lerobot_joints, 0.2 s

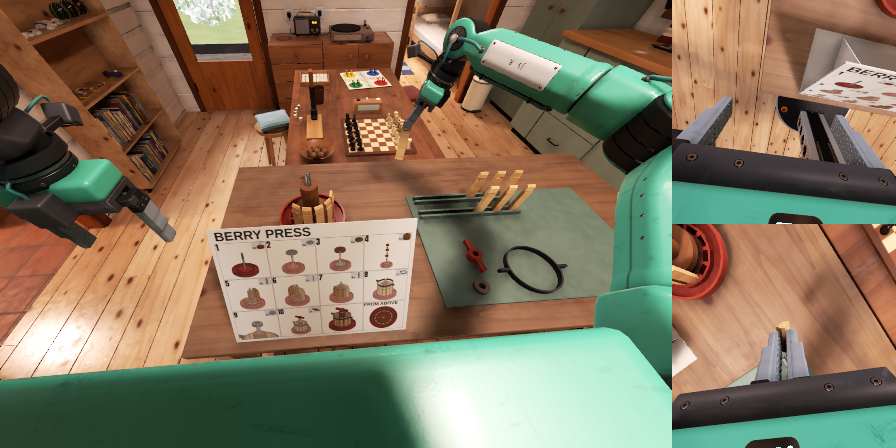R joints 100 41 -93 71 -73 79 -35, 744 -267 284, 15 31 -94, 90 -43 0, 7. L joints 110 72 -80 137 -64 104 -110, 349 298 336, 0 0 -100, 1 -100 0, 110. Torso joints 632. Base. Camera 130 -5 616, 61 -5 -79, -8 -100 0
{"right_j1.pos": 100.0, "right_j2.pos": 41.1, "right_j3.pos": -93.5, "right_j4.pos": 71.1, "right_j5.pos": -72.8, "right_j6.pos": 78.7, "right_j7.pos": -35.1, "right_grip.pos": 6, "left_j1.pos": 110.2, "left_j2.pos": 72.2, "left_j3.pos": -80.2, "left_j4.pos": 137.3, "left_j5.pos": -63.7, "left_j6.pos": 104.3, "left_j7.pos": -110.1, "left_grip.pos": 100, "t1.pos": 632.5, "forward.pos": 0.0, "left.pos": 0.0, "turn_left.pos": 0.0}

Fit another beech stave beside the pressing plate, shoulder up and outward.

{"right_j1.pos": 100.4, "right_j2.pos": 35.9, "right_j3.pos": -94.2, "right_j4.pos": 73.0, "right_j5.pos": -75.7, "right_j6.pos": 75.3, "right_j7.pos": -21.2, "right_grip.pos": 0, "left_j1.pos": 110.3, "left_j2.pos": 72.2, "left_j3.pos": -80.2, "left_j4.pos": 137.3, "left_j5.pos": -63.7, "left_j6.pos": 104.3, "left_j7.pos": -110.1, "left_grip.pos": 100, "t1.pos": 632.6, "forward.pos": 0.0, "left.pos": 0.0, "turn_left.pos": 0.0}
